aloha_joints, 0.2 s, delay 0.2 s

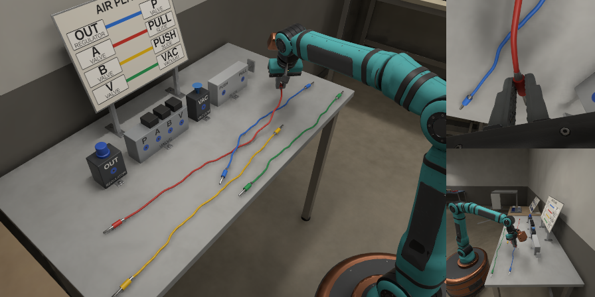R joints 20 6 95 -9 63 29, 731 -271 952, 21 -22 -95, 71 70 0, 12. Camera 174 725 1697, 47 -55 -69, -77 -64 -1
[0.342, 0.110, 1.649, -0.156, 1.101, 0.503, 0.11]

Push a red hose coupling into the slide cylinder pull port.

[0.353, 0.165, 1.582, -0.036, 1.083, 0.106, 0.00]
